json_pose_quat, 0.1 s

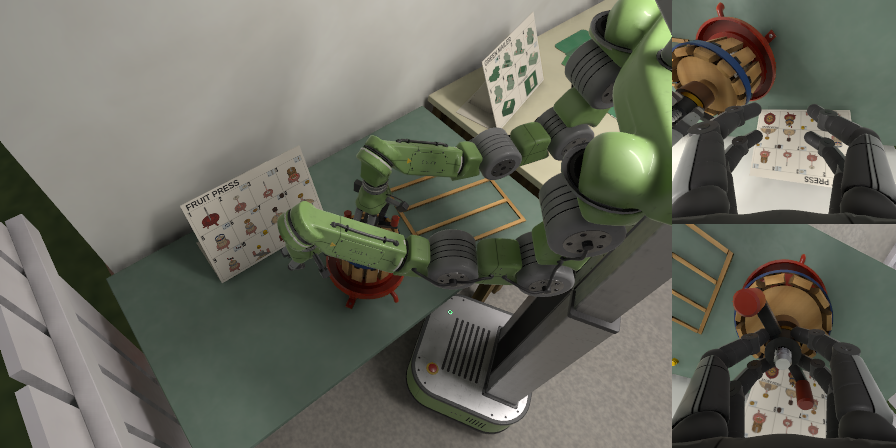R 464 100 238, 0 -1 -100, 13 99 0, 22, tips 17 -23 147, 18 15 146, -18 21 147, -18 -17 146. L 559 266 270, 12 -30 -94, 63 76 -16, 51, tips 18 33 146, 18 -33 146, -18 -34 146, -18 33 146. Base. Camera 279 755 1220, 22 -51 -83, -92 -40 0
{"right": {"position": [0.464, 0.100, 0.238], "rotation": [0.002, 0.067, 0.998, -0.003], "gripper": 0.022, "thumb": [0.017, -0.023, 0.147], "index": [0.018, 0.015, 0.146], "middle": [-0.018, 0.021, 0.147], "ring": [-0.018, -0.017, 0.146]}, "left": {"position": [0.559, 0.266, 0.270], "rotation": [0.109, 0.323, 0.932, -0.125], "gripper": 0.051, "thumb": [0.018, 0.033, 0.146], "index": [0.018, -0.033, 0.146], "middle": [-0.018, -0.034, 0.146], "ring": [-0.018, 0.033, 0.146]}, "base": [0.000, 0.000, 0.000]}

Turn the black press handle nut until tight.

{"right": {"position": [0.463, 0.100, 0.236], "rotation": [0.001, 0.080, 0.997, -0.003], "gripper": 0.023, "thumb": [0.017, -0.024, 0.147], "index": [0.018, 0.016, 0.146], "middle": [-0.018, 0.022, 0.147], "ring": [-0.018, -0.018, 0.146]}, "left": {"position": [0.559, 0.267, 0.270], "rotation": [0.110, 0.324, 0.932, -0.125], "index": [0.018, -0.034, 0.146], "ring": [-0.018, 0.035, 0.146]}}
